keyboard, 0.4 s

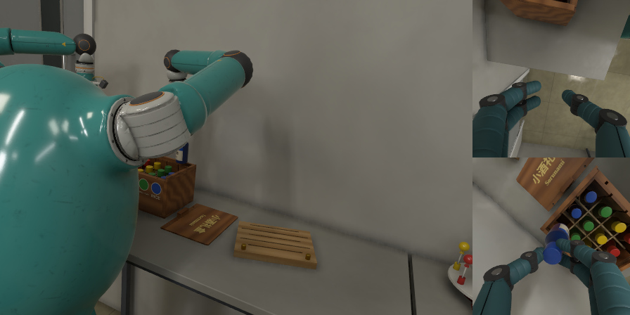R -147 280 1141, 18 98 7, -92 19 -34, 12, tips 0 -15 145, 12 14 146, -12 14 146. L -495 271 1177, 1 100 0, -30 0 -95, 28, tips 0 23 145, 12 -22 147, -12 -22 146. Base. Camera 541, 4 29 96, 99 -12 0

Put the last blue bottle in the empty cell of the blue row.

R> a2 f39 s3 x12
